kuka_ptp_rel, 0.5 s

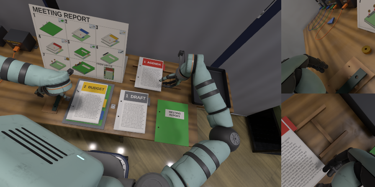R joints 74 72 -43 87 -121 115 -96, 580 -279 81, 0 77 -64, -1 -64 -77, 25, tips 12 21 104, 17 58 105, 3 58 105. L joints 120 62 -101 128 -130 130 -49, 423 219 63, 0 0 -100, 3 -100 0, 81, tips 13 10 103, 18 -89 104, 3 -90 105. Torso joints 131. Base. Camera 212 -136 679, 43 -5 -90, 12 -99 12

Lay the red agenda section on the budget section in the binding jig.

R: PTP_REL {A1 12.67, A2 -11.60, A3 -9.92, A4 -30.32, A5 -3.09, A6 1.44, A7 -16.74}
L: PTP_REL {A1 -0.13, A2 -0.05, A3 0.03, A4 0.13, A5 -0.04, A6 -0.01, A7 0.20}
